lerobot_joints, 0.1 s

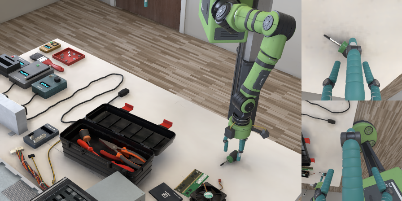R joints 118 18 -83 97 -61 101 -96, 385 -11 1142, 0 0 -100, 0 -100 0, 102. L joints 37 121 -106 113 99 -23 -14, 83 548 780, 0 0 -100, 7 -100 0, 61. Torso joints 707. Camera 549 1862 1960, -9 -81 -58, -100 9 2
{"right_j1.pos": 117.7, "right_j2.pos": 17.9, "right_j3.pos": -83.2, "right_j4.pos": 97.3, "right_j5.pos": -61.4, "right_j6.pos": 100.7, "right_j7.pos": -96.2, "right_grip.pos": 100, "left_j1.pos": 36.6, "left_j2.pos": 120.6, "left_j3.pos": -106.2, "left_j4.pos": 112.7, "left_j5.pos": 98.9, "left_j6.pos": -22.7, "left_j7.pos": -14.4, "left_grip.pos": 60, "t1.pos": 707.0}

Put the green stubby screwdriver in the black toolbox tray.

{"right_j1.pos": 117.7, "right_j2.pos": 17.9, "right_j3.pos": -83.2, "right_j4.pos": 97.4, "right_j5.pos": -61.4, "right_j6.pos": 100.7, "right_j7.pos": -96.2, "right_grip.pos": 100, "left_j1.pos": 35.9, "left_j2.pos": 117.5, "left_j3.pos": -107.7, "left_j4.pos": 111.0, "left_j5.pos": 96.7, "left_j6.pos": -20.0, "left_j7.pos": -11.5, "left_grip.pos": 60, "t1.pos": 707.0}
